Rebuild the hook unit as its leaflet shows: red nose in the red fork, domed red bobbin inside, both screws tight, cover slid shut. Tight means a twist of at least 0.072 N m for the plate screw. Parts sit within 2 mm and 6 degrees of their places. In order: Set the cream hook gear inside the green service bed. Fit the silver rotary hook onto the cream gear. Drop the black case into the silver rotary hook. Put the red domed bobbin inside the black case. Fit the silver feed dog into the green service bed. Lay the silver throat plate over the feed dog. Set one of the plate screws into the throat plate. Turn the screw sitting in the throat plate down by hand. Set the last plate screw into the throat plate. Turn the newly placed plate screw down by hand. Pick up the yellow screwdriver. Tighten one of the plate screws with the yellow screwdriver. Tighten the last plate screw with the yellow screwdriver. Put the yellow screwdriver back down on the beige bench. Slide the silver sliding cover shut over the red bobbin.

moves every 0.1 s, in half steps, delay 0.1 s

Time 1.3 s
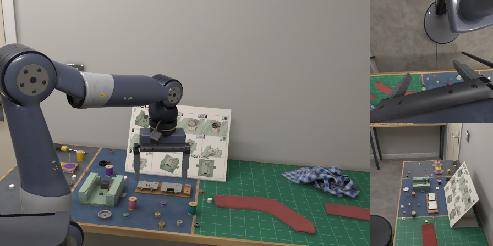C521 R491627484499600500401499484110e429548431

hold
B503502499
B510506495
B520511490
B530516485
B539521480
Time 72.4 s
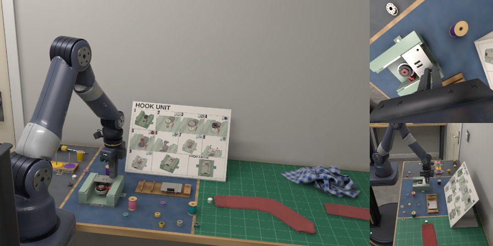C521 R442689594500600500544499590007e420563547

R502500499502618499500
R502500499502616499500
R501500497502618499500
R501500497500610500500
R501500497500568500500
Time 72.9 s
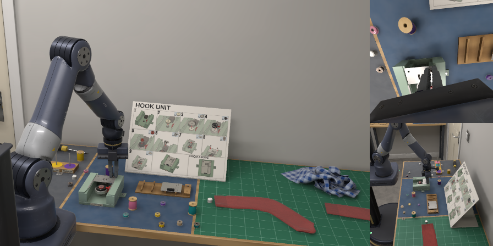C521 R442689594501600500600499492007e420563547

hold
hold
hold
R501500497500500500510
R501500497500500500507
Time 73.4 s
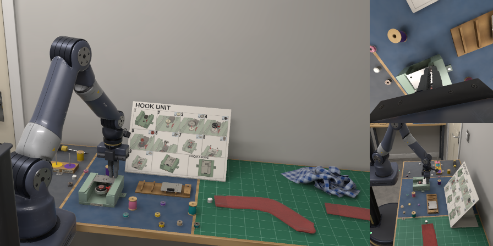C521 R442689594500600500598499481012e420563547

hold
R500500500500498500500
R500500500500472500500
R500500500500426500500
R500500500500394500500
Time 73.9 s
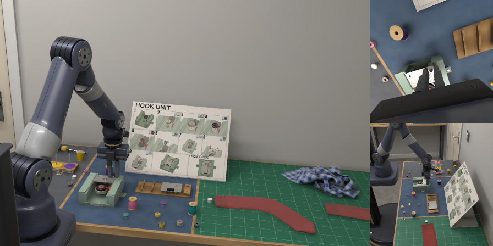C521 R442689594500600500600500506014e420563548

R500500500499382498500
R500500500499382498500
R500500500500382500500
R499500498498382501500
R499500498498382501500
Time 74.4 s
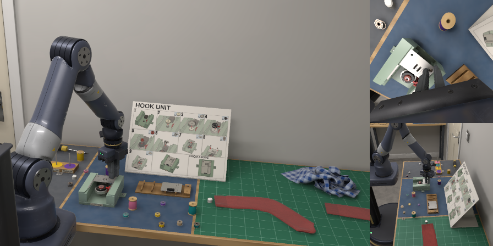C521 R442689594501600500539499592014e420563547

R500500500500384500500
R500500500500382500500
R500500500499382498500
R502500499499384498500
R501500497500380500500
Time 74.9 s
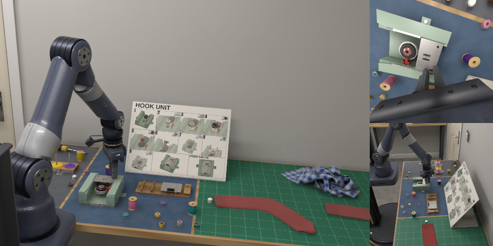C521 R442689594500600501436500577014e420563547

R501500497500380500500
R500500500500384500500
R500500500499382498500
R500500500499382498500
R499500498499382498500
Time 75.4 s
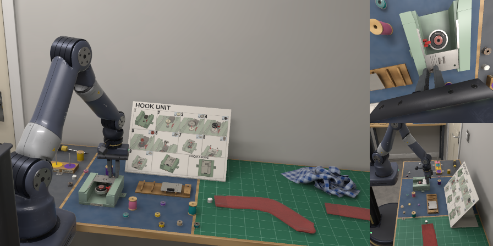C521 R442689594500600501403500476014e420563547

R500500500500382500500
R500500500500382500500
R502500499499382498500
R499500498499382498500
R499500498498384501500
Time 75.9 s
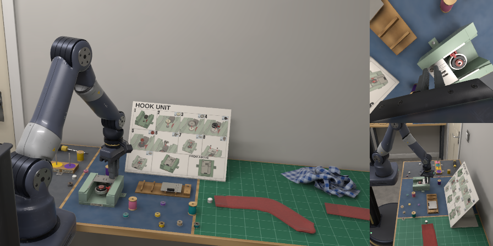C521 R442689594500600500478500402014e420563547

R499500498498382501500
R500500500500382500500
R500500500500382500500
R499500498500410500486
R501500497500456500500
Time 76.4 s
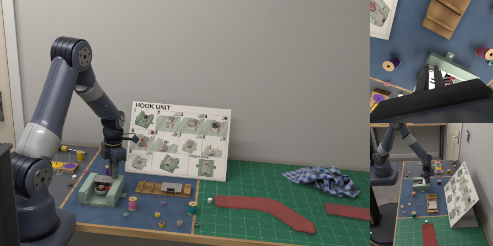C521 R442689594500600499568500427014e421563548

hold
hold
R500500500502526499500
R500500500502574499500
R500500500502606499500
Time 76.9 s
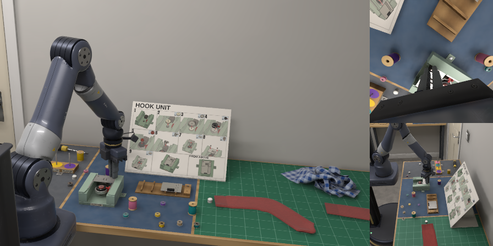C521 R442689594500600500557500418008e420563548

R500500500503618501500
R502500499503620501500
R500500500501616502500
R500500500501618502500
R500500500500620500500
